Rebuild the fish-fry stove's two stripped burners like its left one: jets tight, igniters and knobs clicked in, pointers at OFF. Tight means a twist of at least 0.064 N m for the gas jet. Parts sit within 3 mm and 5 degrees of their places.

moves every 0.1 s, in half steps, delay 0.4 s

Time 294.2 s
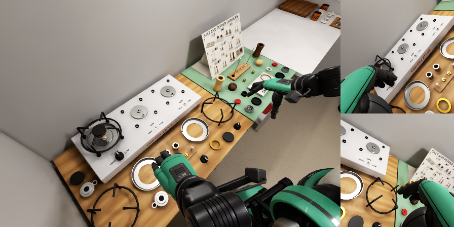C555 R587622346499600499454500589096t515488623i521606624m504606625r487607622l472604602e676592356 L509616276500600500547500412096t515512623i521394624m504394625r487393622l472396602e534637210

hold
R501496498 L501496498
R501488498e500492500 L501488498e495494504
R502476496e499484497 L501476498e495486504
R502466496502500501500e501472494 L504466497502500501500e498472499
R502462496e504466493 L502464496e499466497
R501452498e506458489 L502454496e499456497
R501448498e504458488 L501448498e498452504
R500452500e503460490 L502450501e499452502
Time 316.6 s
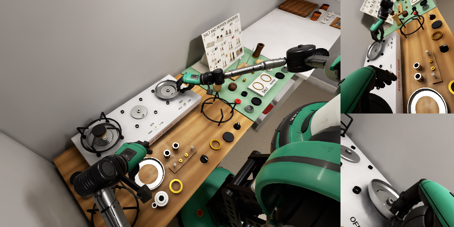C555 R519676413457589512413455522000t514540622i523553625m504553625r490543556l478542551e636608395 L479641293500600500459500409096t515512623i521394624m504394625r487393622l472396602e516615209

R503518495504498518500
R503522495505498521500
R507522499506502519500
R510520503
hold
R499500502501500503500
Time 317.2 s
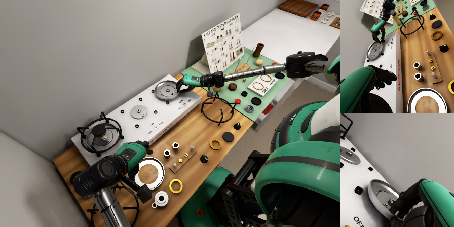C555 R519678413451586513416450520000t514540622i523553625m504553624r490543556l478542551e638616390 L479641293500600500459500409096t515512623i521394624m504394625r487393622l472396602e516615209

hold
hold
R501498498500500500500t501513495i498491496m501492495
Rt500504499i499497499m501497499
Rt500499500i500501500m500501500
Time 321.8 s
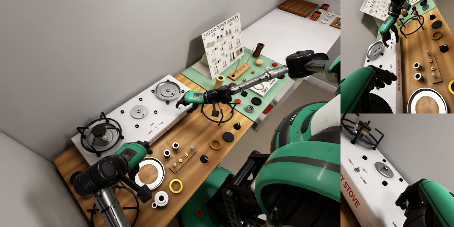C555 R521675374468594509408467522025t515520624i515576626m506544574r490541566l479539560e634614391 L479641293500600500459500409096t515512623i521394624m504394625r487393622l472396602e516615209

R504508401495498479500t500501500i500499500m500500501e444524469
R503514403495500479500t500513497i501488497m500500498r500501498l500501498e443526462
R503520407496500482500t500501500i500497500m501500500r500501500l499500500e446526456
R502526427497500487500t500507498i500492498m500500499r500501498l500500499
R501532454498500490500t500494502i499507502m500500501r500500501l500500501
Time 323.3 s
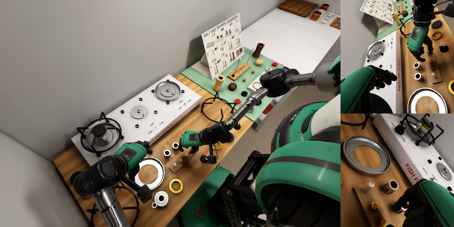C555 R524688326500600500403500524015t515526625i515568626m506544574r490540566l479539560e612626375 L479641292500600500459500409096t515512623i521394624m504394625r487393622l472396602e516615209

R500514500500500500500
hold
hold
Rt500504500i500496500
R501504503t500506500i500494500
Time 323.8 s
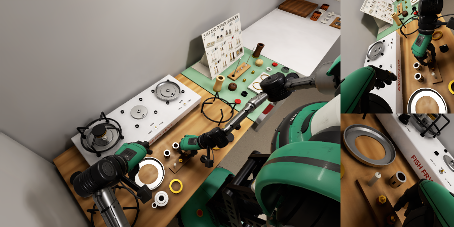C555 R524696326499600500403499526015t515526625i515568626m506544574r490540566l479539560e612628373 L479641292500600500459500409096t515512623i521394624m504394625r487393622l472396602e516615209

Ri500498500
R503506504t500507499
Rt500508499i500499499e498498504
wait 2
R501502503t500507499
R501480503
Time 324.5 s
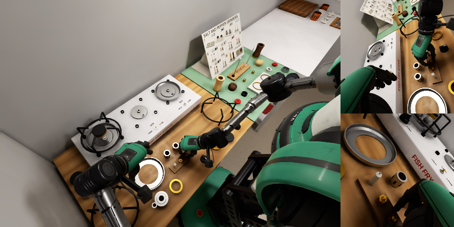C555 R524696326500600500403500526013t515528625i515568626m506544574r490540566l479539560e612628373 L480641292500600500459500409096t515512623i521394624m504394625r487393622l472396602e516615209

R499452506t500503500
R492428525t500507497i501489497m500500499r500500499l500500499
R487420547t502517493i503479493m500500497r500500497l500500497e499464540
R483434572t500503500i500496500m500500501r499500500l501500500e504458545
R476456591t499496502i499503502m500500501r500500501l500500501e509460543
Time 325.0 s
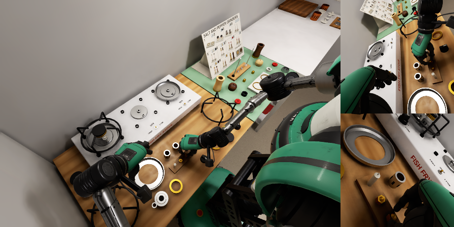C555 R524691327500600500403500526004t515536624i515566626m506544574r490540566l479539560e612627375 L479641292500600500459500409096t515512623i521394624m504394625r487393622l472396602e516615209

R472474603t499495503i499504503e512462538
R473482605t500500501i500499501r500500501l500500501e512466533
R473484605t500503501i500496501e509468527
R473486605t500504500i501494500e506470523
R473486605t500503500i501494500e501468521
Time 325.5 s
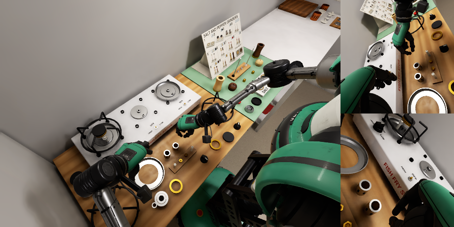C555 R518677348499600500403499526000t515539624i516559625m506543574r490540566l478539559e614617386 L479641293500600500459500409096t515512623i521394624m504394625r487393622l472396602e516615209

R473486605t501507498i502491497
R473486605t502519493i503481492m500500497r500500497l500500498
R473488605t503522491i504479490l501500497
R473486605t501512496i500489496m500500497r500500497l501501497
R474486603t500502499i496497499m500500497r500500497l501501497
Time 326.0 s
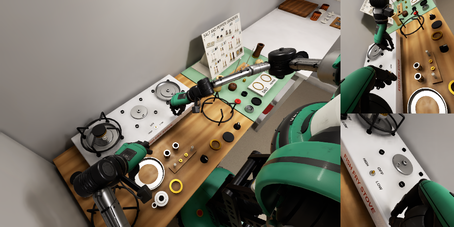C555 R511673377500600500403500526000t515542625i517553626m506544574r490540566l479539560e615608392 L479641292500600500459500409096t515512623i521394624m504394625r487393622l472396602e516615209

R472490603i499497499m500500497r500500497
R473496601m500500497r500500497l500500498e457480491
R478508581m500500497r500501498l500501498
R487520556i501497499m500500499l500500499
R493520526t501503498r500501500
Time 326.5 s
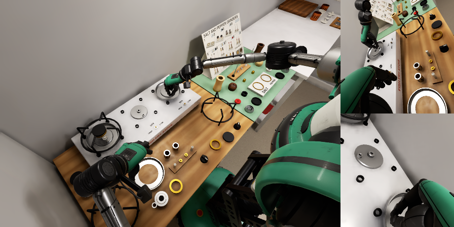C555 R505671402500600500403500526000t514543624i517553626m506544570r490540562l479540556e611604393 L479641293500600500459500409096t515512623i521394624m504394625r487393622l472396602e516615209

Rl500500501
R500500500
hold
R502500496m500500501
R506500476t501498500i500502500m500500502r500500501l501499501
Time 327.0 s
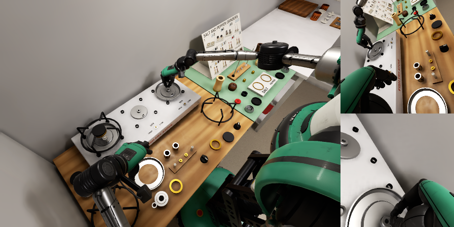C555 R501674418500600500403500526000t514542624i517553626m507544567r490541560l479540554e601602389 L479641293500600500459500409096t515512623i521394624m504394625r487393622l472396602e516615209

R513502453t501489501i499510501m500500505r500499503l501499503
R520502427500498500500t501483500i498516500m500500506r500499505l501498503
R524502409500496500500r500499505l500499503
R527502404t500491500r500500502
R525502403498498499500r500500501l500500501
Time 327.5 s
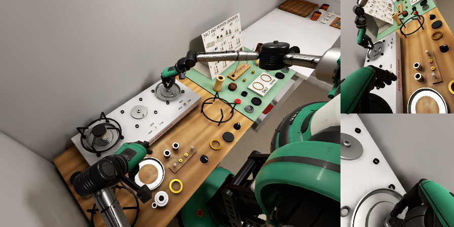C555 R502674413500600500403500526000t514539623i517555626m506544570r490541561l479540556e605603391 L479641293500600500459500409096t515512623i521394624m504394625r487393622l472396602e516615209

R525504403499496497500
R525504403e514512498
R525504403498496499500t500501500e511512497
R525502403
R525502403500496500500
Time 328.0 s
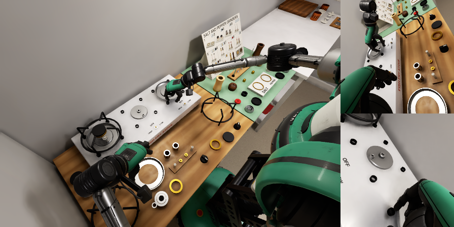C555 R508674388500600501403499523017t515524624i515569626m507544574r490540566l479539559e614606392 L479641292500600500459500409096t515512623i521394624m504394625r487393622l472396602e516615209

R525502403
R525502403
R524504402498496499500
R524504402e484522478
R524508405501496498500e481522476
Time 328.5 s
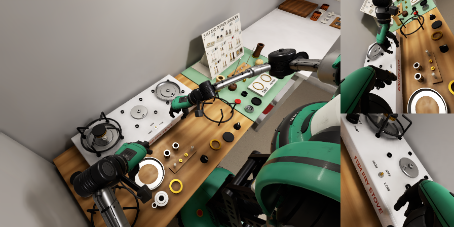C555 R515674361499600501402499520016t515525624i515569626m507544574r490540566l479539559e616612390 L479641292500600500459500409096t515512623i521394624m504394625r487393622l472396602e516615209

R524520409e483528468
R523534417500498500500e487532464
R515542440
R508546471
R503530490
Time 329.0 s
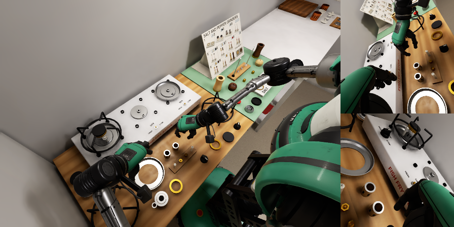C555 R521677335500600500402499518016t515525624i515569626m507544574r490540566l479539559e612619383 L479641292500600500459500409096t515512623i521394624m504394625r487393622l472396602e516615209

hold
hold
hold
hold
R501516503500504500500
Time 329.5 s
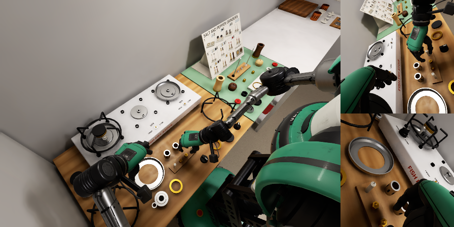C555 R523685326499600500402499517016t515525624i515569626m507544574r490540566l479539559e612624377 L479641293500600500459500409096t515512623i521394624m504394625r487393622l472396602e516615209

R500532504500510500500
R499540502
R500538500500504500500
R502532501
R500524500
R500512500
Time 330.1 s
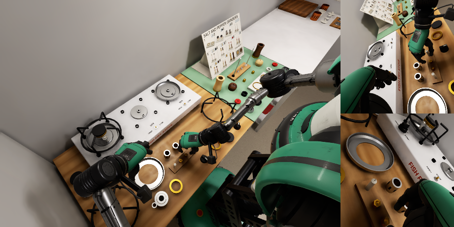C555 R523691327500600500402500522016t515525624i515569626m507544574r490540566l479539559e612626375 L479641292500600500459500409096t515512623i521394624m504394625r487393622l472396602e516615209

hold
hold
R500502500499502502500t501501501i500497500
Rt501503501i500495500
hold
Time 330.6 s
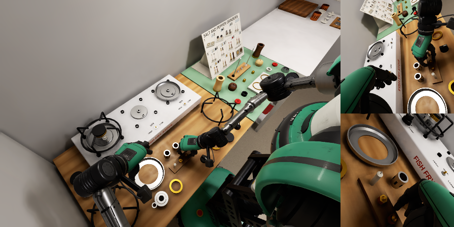C555 R524696326500600500403500522016t514526624i515569626m507544574r490540566l479539559e612628373 L479641292500600500459500409096t515512623i521394624m504394625r487393622l472396602e516615209

R502504501t501506500i500499500
Rt501507500
Rt501507499
Rt501508499
R499500502t501508499
R499478502i499499500e497492510
R497452505t500504498i500493498e496482521
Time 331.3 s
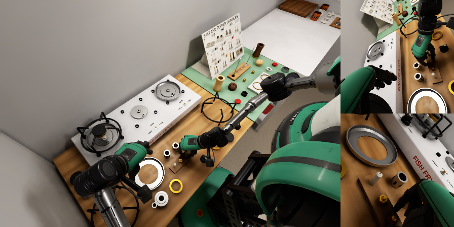C555 R524696326499600500403499523012t514528625i515567626m507544574r490540566l479539559e613628373 L480641292500600500459500409096t515512623i521394624m504394625r487393622l472396602e516615209

R494428524t501515494i502481494m500500497r500500498l500501499e498472530
R489418548t503524489i505472489r500500497l501500497e502464539
R480434573t500498502i500500502m500500501r500500501l500500501e507462544
R475458593t499494503i499505503e510462541
R472474603500502500500t499495503i499503503e513464536
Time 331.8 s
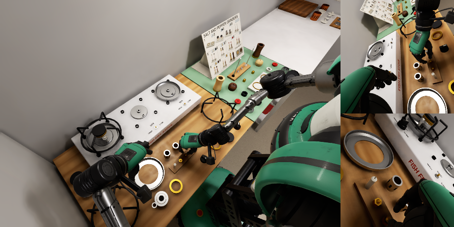C555 R523687329499600500403499523000t515539623i516559624m507544574r490540565l479539559e613625377 L479641292500600500459500409096t515512623i521394624m504394625r487393622l472396602e516615209

R473482605500502500500t499501501i500497501e511464531
R473488605t500503500e509466527
R473486605t500505500i501493499
R474486606500502500500t501509497i502489496m500500499r500500499l500501499
R473486605t502519492i504479491m500500497r500500497l501500498
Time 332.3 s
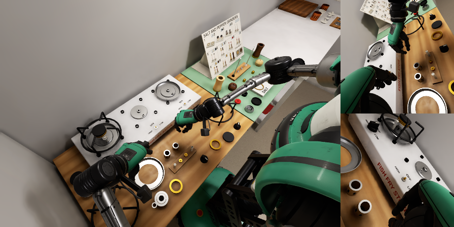C555 R517676353499600500403499524000t515538624i516557626m507544575r490540566l479539560e615615388 L479641293500600500459500409096t515512623i521394624m504394625r487393622l472396602e516615209

R473488605t503522490i505477489l501501497
R473486605t502513495i503486495m500500497r500500497
R474486603500502500500t501503499i501496499m500500497r500500497l501501497e478472509
R474486603t501502499i501497499m500500497r500500497
R473490605t500501499m500500497r500500497l500500498
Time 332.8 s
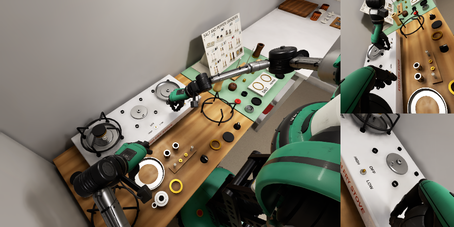C555 R510673382499600500403499525000t514543624i517551625m507544572r490540564l479539558e615607392 L479641292500600500459500409096t515512623i521394624m504394625r487393622l472396602e516615209

R473496601i500497499m500500497r499501498l499501498
R479510579m500500498l499500499
R487520556m500500499
R492518528m500500501l501500501
R498508508503502499500r500500501l501500501
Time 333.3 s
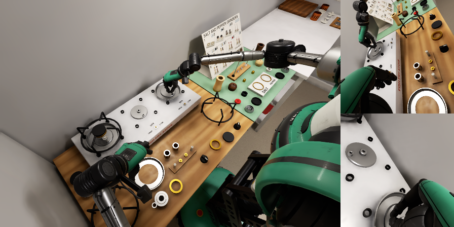C555 R503671411500600499403500525000t515541624i518552626m507544568r490540560l479540554e606602392 L479641293500600500459500409096t515512623i521394624m504394625r487393622l472396602e516615209

hold
hold
hold
hold
R508500471t500502499i500499499m500500501
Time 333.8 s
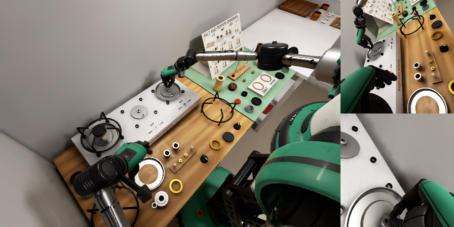C555 R501674418501600500403501526000t515540624i518552626m507544568r490541560l479540555e601602389 L479641292500600500459500409096t515512623i521394624m504394625r487393622l472396602e516615209

R515502440t500494500i499506500m500500503r500500502l500500502
R523502415t500487500i498514500m500500505r500498503l500499504
R527502399t500485500i498516500m500500505r500498503e542506515
R528502393r500499503l501499503
R527504390t500495500i499506500
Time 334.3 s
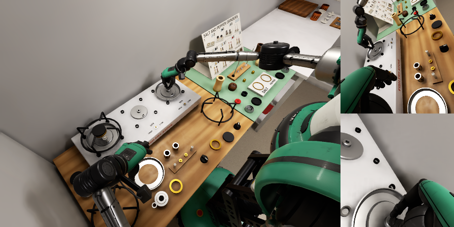C555 R502674414501600500403500526000t515540624i518552626m507544568r490541561l479540555e603602390 L479641293500600500459500409096t515512623i521394624m504394625r487393622l472396602e516615209

R527504390
R526502392r500501501
R528502393t500500501
R529504391
R529504391e495522484
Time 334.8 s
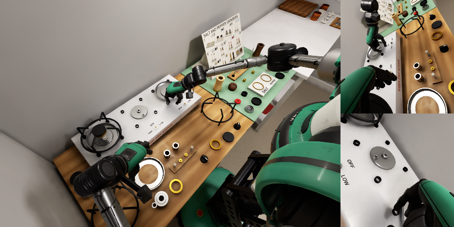C555 R509674383500600501404499526016t515525624i515569626m507544574r490539565l479539559e614607392 L479641292500600500459500409096t515512623i521394624m504394625r487393622l472396602e516615209

R526502392e490522481
R526502392e486526475
R526506392e483530468
R526518397e481534463
R525532403e483538460
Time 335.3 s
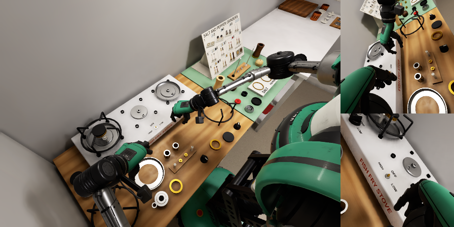C555 R516674354499600500404499526016t515525625i515569626m507544574r490540566l479539560e614614388 L479641292500600500459500409096t515512623i521394624m504394625r487393622l472396602e516615209

R518544430e490532463
R509548464e498524474
R505532487e502512488
R502514496
hold
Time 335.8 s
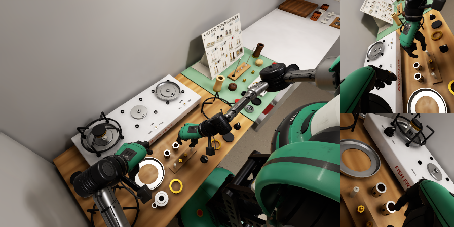C555 R523681328500600500404500527016t515525625i515569626m507544574r490540566l479539560e610623378 L479641292500600500459500409096t515512623i521394624m504394625r487393622l472396602e516615209

hold
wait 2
R501516503499498502500
R501532503499494502500
R501540503
R500538500500498500500
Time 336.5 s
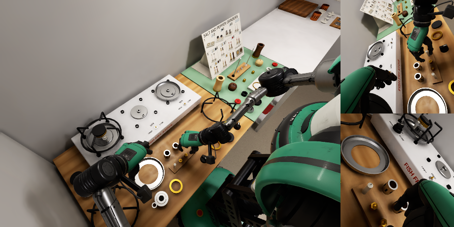C555 R523685326500600500404500526016t515525625i515569626m507544574r490540566l479539560e610624376 L479641292500600500459500409096t515512623i521394624m504394625r487393622l472396602e516615209

R500532500
R500524500
R502514501
hold
Rt501501500
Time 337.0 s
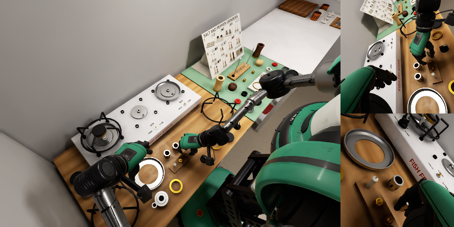C555 R523694326500600500403500523016t515525625i515569626m507544574r490540566l479539560e611627374 L479641293500600500459500409096t515512623i521394624m504394625r487393622l472396602e516615209

hold
Rt501503500i500498500
R500502500t501505500i500496500
R500502500502498501500i500496500
R500504500t500506500i499500500
Rt500506500
hold
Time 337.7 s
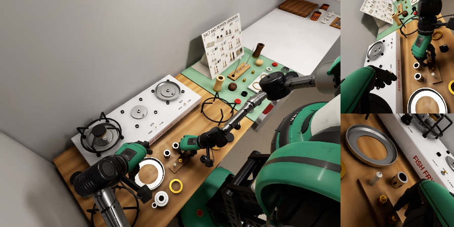C555 R523696326500600499403500523015t515526625i515568626m507544574r490540566l479539560e611627374 L479641292500600500459500409096t515512623i521394624m504394625r487393622l472396602e516615209

Rt500507499
Rt501508499i501499500
R499502502t501508499
R500480504t501507499e496490512
R498452508t501506498i500493498
R493428526t502515494i502482494m500500498r500501498l500500498
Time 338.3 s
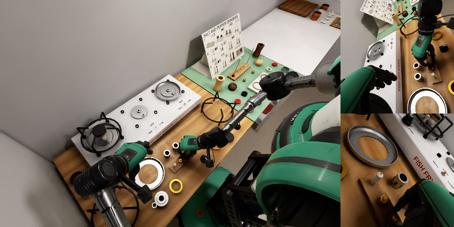C555 R523696326499600500403499522010t514530625i515568626m507544574r490540566l479539560e611627374 L480641292500600500459500409096t515512623i521394624m504394625r487393622l472396602e516615209

R488418545t503524489i504473489m500500497r500500497l500500497
R482434574t499499502i499501502m500500501r500500501l500500501e507456544
R477456592t499494503i499505503l500500502e509456543
R473474601498502499500t499495503r500500502e513462536
R473484605t499501501i500498501e511466531
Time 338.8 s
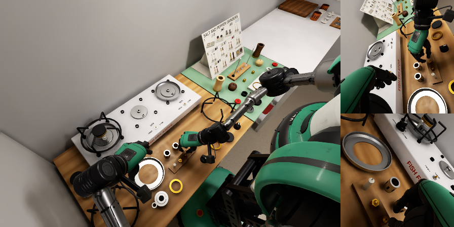C555 R522687329499600500403499523000t516541623i516560624m507544574r490540566l479539559e611624378 L479641292500600500459500409096t515512623i521394624m504394625r487393622l472396602e516615209

R472486607t500503500
R473486605i501496500
R475486604500502500500i501494500
R473486605
R473486605t500501499i500494499e491470513
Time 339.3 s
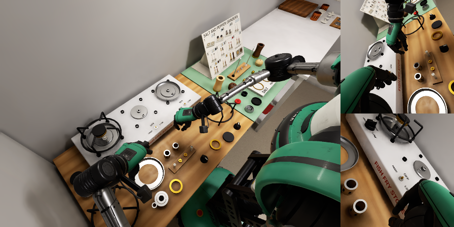C555 R516675356499600500403499523000t515541625i516559626m507544574r490540566l478539560e615611390 L479641293500600500459500409096t515512623i521394624m504394625r487393622l472396602e516615209

R473486605502502501500t501515495i502485494m500500498r500500498l500500498e486470511
R473486605t502518493i503483492m500500497r500500497l501500497
R474488603500502500500t501509497i501493497m500500497r500500497
R473490605t501504499i501497499m500500497r500500497l501501497
R475496600m500500497r500500497
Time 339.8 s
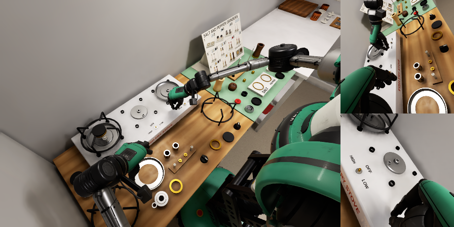C555 R509672385500600500403500524000t515541624i516553626m507544574r490540566l478539560e613604394 L479641293500600500459500409096t515512623i521394624m504394625r487393622l472396602e516615209

R479510579m500500497l500500498
R487522556502502501500t501504498m500500497r500501498l500501499
R494518529
Rm500500499
Rt500503499
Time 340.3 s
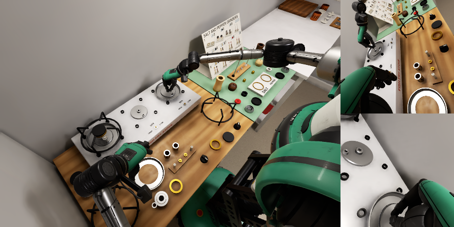C555 R502671413500600500403501525000t515543624i517554626m507544570r490540561l479540556e604601391 L479641293500600500459500409096t515512623i521394624m504394625r487393622l472396602e516615209

Ri500496499m500500501l500499500
R500498496
R506490476t500498500i500501500m500500502r500500502l500499501
R512480450t500489500i499510500m500500504l500500502
R520490422t501483500i499516500m499500506l500500502e538494522
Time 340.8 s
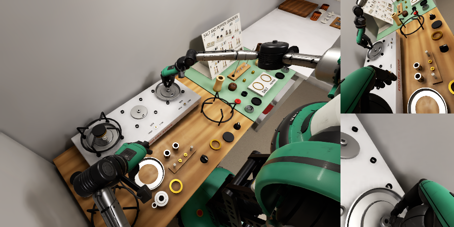C555 R501674418500600500403500526000t515543624i517554626m507544567r490541560l479541555e601602389 L479641292500600500459500409096t515512623i521394624m504394625r487393622l472396602e516615209

R525504403i499514500r500500502
R526514397i499508500r500500502l500500502
R526518397
R526520397r500500502
R526520397l501500501
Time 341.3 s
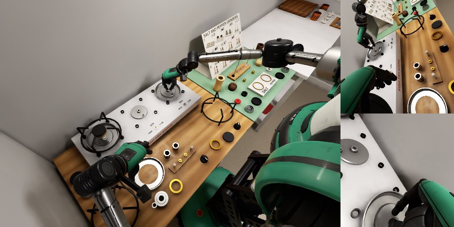C555 R504671405500600501403500526008t515531624i516564626m506544573r490541562l478540556e609601394 L479641293500600500459500409096t515512623i521394624m504394625r487393622l472396602e516615209

R526520397r500500502
R526520397r500499501
R525520396r500499501l500499501e496528482
R525520396t500501500e491528478
R525520398e491532473
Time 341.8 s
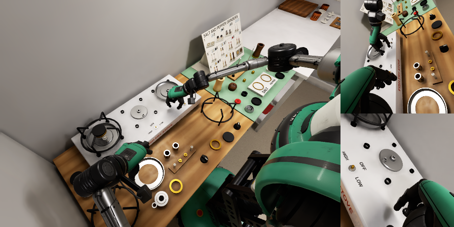C555 R511676377499600501403499526017t515525624i515569626m506544574r490541565l478540558e614609391 L479641293500600500459500409096t515512623i521394624m504394625r487393622l472396602e516615209

R526518397e489534469
R528520397e487536464
R525518400e484534460
R521514416e484528465
R516512438e490522472
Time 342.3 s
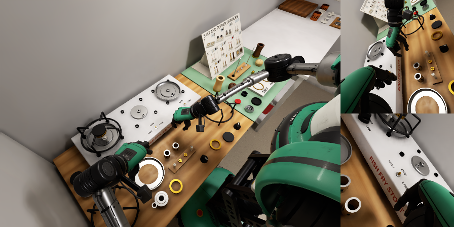C555 R517681349499600500404499526016t515526624i515569626m506544574r490540566l479539560e613617385 L479641293500600500459500409096t515512623i521394624m504394625r487393622l472396602e516615209

R508508466e495512484
Re498502495
hold
hold
R501516503500498500500
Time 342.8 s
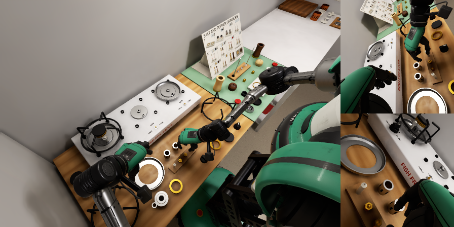C555 R523685326500600500404500526016t515526624i515569626m506544574r490540566l479539560e610624377 L479641292500600500459500409096t515512623i521394624m504394625r487393622l472396602e516615209

R501532503499494502500
R501540503500494500500
R499540502500496500500
R500532500
R502524501
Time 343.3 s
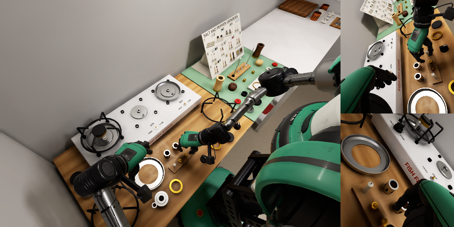C555 R523689326499600500403499524016t515526624i515569626m506544574r490540566l479539560e610625376 L479641292500600500459500409096t515512623i521394624m504394625r487393622l472396602e516615209

R500512500
hold
hold
Rt500501501i500497500
R500502500500498500500t500504501i500494500
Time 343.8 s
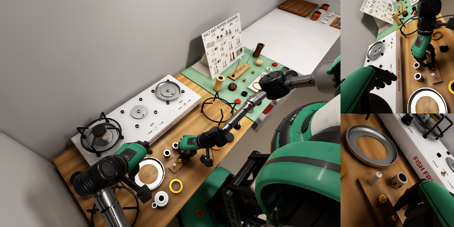C555 R523696326499600500403499522016t515526624i515569626m506544574r490540566l479539560e611626374 L479641292500600500459500409096t515512623i521394624m504394625r487393622l472396602e516615209

Rt500504500
R502504501500498500500t501506500i500499500e497496505
Rt501507499i500499499
Ri500498499
Rt500507499
R499500502t500506499
R499478502t500505500
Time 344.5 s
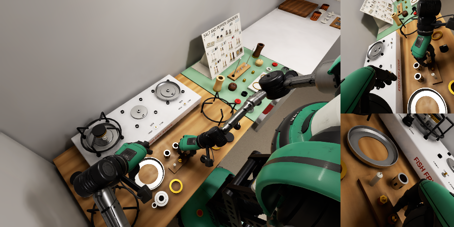C555 R523696326499600500402500521014t515527625i515567627m506544574r490540566l479539560e610626375 L480641292500600500459500409096t515512623i521394624m504394625r487393622l472396602e516615209

R499450506t500504499i501492498
R494428524t501514495i502482494m500500497r500501498l500501498
R489420548t503524490i505473490r500500497l501500497e501462541
R483436572500502500500t500500501i500500501m500500501r500500501l501500500e507456544
R477456592i499505504m500500502r500500502l500500502e513458540
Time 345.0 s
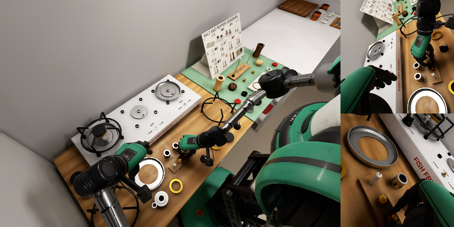C555 R523693327499600500402500521006t515534624i515565626m506544574r490540566l479539560e611624377 L479641292500600500459500409096t515512623i521394624m504394625r487393622l472396602e516615209

R475472602t499497503i499504503l500500502e513462536
R474484603500502500500t500501501i500499501e511466531
R473486605t500504500i501494500
R473486605500502500500t500505500
R474486606t500503499i501495499
